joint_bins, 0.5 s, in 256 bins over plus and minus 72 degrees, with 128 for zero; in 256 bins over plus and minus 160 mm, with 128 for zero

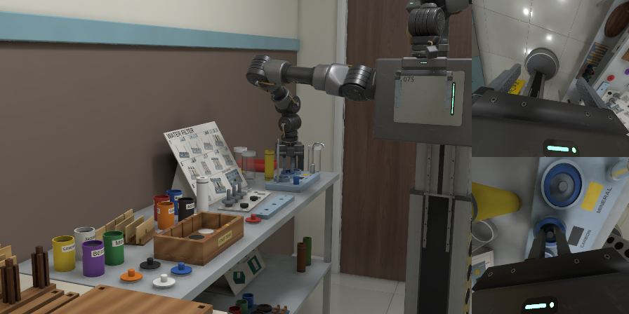R joints 133 77 83 112 48 -11 -137, -115 -643 57, -12 -10 -99, -63 78 0, 20. L joints 142 10 -116 105 -61 45 -160, 452 81 408, 0 0 -100, 26 -97 0, 110. Torso joints 804. Base. Camera 1966 547 528, -81 -57 -17, -57 82 0

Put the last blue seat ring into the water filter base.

127 127 126 129 131 129 127 54 128 128 128 128 128 128 128 255 128 128 128 128
